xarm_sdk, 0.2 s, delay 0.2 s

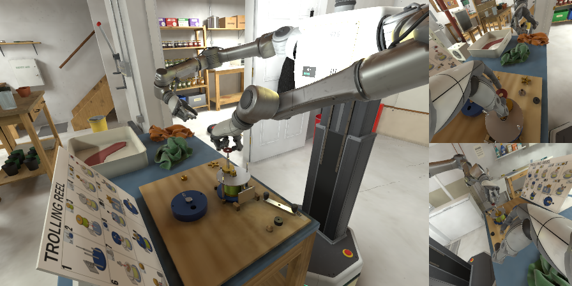R 537 -292 212, -71 41 -57, 50 87 0, 21, tips 15 24 122, 17 77 124, 7 47 80, -11 43 71. L 543 10 176, -25 -23 -94, -70 71 2, 14, tips 16 -30 123, 19 -71 124, 7 -48 68, -11 -47 60. Base. Camera 852 558 498, -39 -82 -43, -89 44 -4
right.set_servo_cartesian([537.3, -292.0, 211.7, 179.8, -55.0, 150.2])
right.set_gripper_position(175)
right.move_thumb(15.4, 24.5, 122.0)
right.move_index(16.9, 77.1, 123.8)
right.move_middle(6.7, 47.1, 79.9)
right.move_ring(-10.9, 43.3, 71.3)
left.set_servo_cartesian([543.2, 10.2, 176.4, 179.1, -20.1, -135.2])
left.set_gripper_position(115)
left.move_thumb(16.2, -29.7, 122.5)
left.move_index(18.6, -71.4, 123.8)
left.move_middle(6.9, -48.5, 67.6)
left.move_ring(-10.8, -46.8, 60.1)
base.move(0.0, 0.0, 0.0)

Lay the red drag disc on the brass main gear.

right.set_servo_cartesian([537.4, -292.0, 211.6, 179.9, -55.0, 150.2])
right.move_thumb(15.9, 24.3, 122.1)
right.move_index(17.0, 77.4, 123.8)
right.move_middle(6.7, 47.1, 80.0)
right.move_ring(-10.9, 43.9, 71.2)
left.set_servo_cartesian([543.8, 9.0, 163.3, 178.3, -19.4, -134.9])
left.set_gripper_position(0)
left.move_thumb(18.2, -44.7, 117.5)
left.move_index(20.6, -56.5, 117.5)
left.move_middle(7.0, -48.3, 67.3)
left.move_ring(-10.8, -46.9, 60.1)
